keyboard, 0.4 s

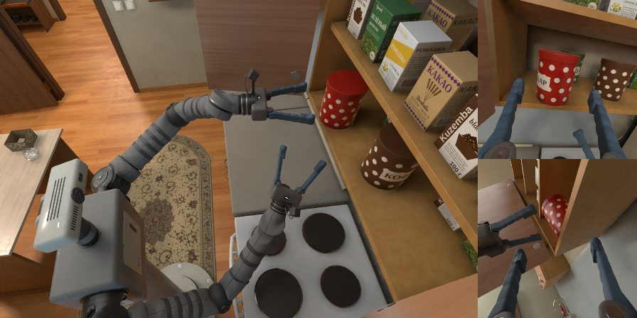R 178 660 499, 40 -68 61, 91 37 -19, 124. L 178 512 585, 100 0 0, 0 0 -100, 124. Camera 2040, -3 80 60, 100 4 0

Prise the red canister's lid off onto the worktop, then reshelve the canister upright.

L> d52 f1 w3 q1
